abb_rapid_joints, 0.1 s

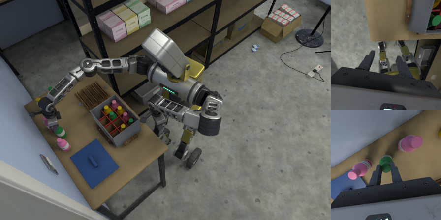R joints 104 47 -118 50 -77 73 -150, 585 -470 121, 17 -10 -98, -49 -87 0, 25. L joints 131 19 -106 127 -57 69 -114, 260 30 190, 0 0 -100, -48 -87 0, 60. Torso joints 415. Base. Camera 714 424 1295, -42 -32 -85, -58 82 -2
T_ROB_R: MoveAbsJ [104.4,46.8,-118.2,49.7,-77.0,73.1,-150.2], vmax, fine, tool0;
T_ROB_R: g_MoveTo 24.8;
T_ROB_L: MoveAbsJ [131.1,19.4,-105.6,126.7,-57.3,68.6,-113.5], vmax, fine, tool0;
T_ROB_L: g_MoveTo 60.3;
Set_torso [415.2];
Set_base [0.0,0.0,0.0];

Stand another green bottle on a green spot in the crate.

T_ROB_R: MoveAbsJ [105.1,46.9,-118.2,50.1,-77.2,73.9,-150.0], vmax, fine, tool0;
T_ROB_R: g_MoveTo 20.2;
T_ROB_L: MoveAbsJ [131.1,19.5,-105.6,126.7,-57.3,68.6,-113.5], vmax, fine, tool0;
